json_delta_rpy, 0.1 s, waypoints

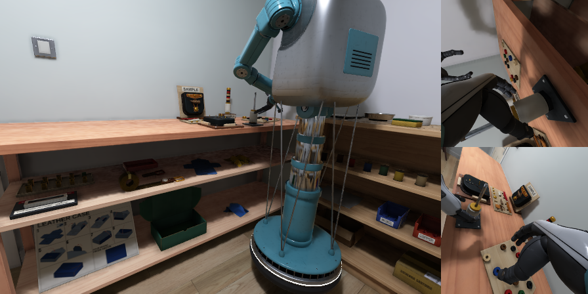R 535 -193 1029, 1 0 -100, 57 82 0, 67, tips 15 6 124, 24 88 126, 6 87 125. L 438 3 907, 64 55 -54, -64 77 3, 81, tips 15 1 124, 21 -95 126, 4 -95 125. Base. Camera -663 809 996, 87 -43 -24, -43 -90 5

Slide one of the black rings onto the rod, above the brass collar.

{"right": {"position": {"x": -0.1, "y": -0.1, "z": 0.1}, "thumb": {"thumb_x": 0.4, "thumb_y": -0.7, "thumb_z": 0.1}, "index": {"index_x": 0.0, "index_y": -0.2, "index_z": 0.0}, "middle": {"middle_x": 0.6, "middle_y": 0.7, "middle_z": 0.0}}, "left": {"position": {"x": -29.1, "y": -14.9, "z": 26.0}, "rotation": {"roll": -0.4, "pitch": 0.4, "yaw": 0.0}, "thumb": {"thumb_x": 0.1, "thumb_y": -0.1, "thumb_z": 0.0}, "index": {"index_x": -0.1, "index_y": -0.8, "index_z": -0.1}, "middle": {"middle_x": 0.1, "middle_y": -0.1, "middle_z": -0.1}}, "base": {"forward": -0.3, "left": 0.6, "turn_left": 0.0}}
